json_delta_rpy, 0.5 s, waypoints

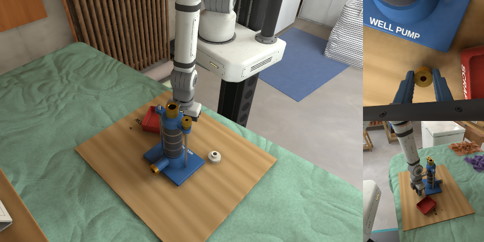R 400 214 829, 0 0 -100, 53 -85 0, 28. Camera 814 734 1538, -43 -56 -71, -79 61 0

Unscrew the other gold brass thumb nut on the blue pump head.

{"arm": {"position": {"x": 0.8, "y": 2.8, "z": 116.6}, "rotation": {"roll": -0.4, "pitch": 0.2, "yaw": -34.4}, "grip": 0.39}}
